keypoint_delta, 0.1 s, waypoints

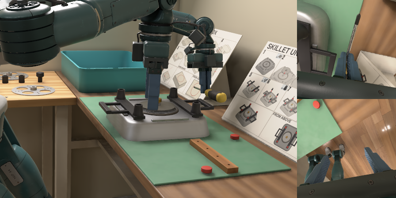R 19 235 908, -1 100 0, 6 0 -100, 80. L 209 344 1476, 7 98 -18, 93 0 36, 5. Base. Camera 1241, 1 25 97, 100 -6 0

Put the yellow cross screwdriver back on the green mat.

R500500500 L502532494495499497504499500 B500500500
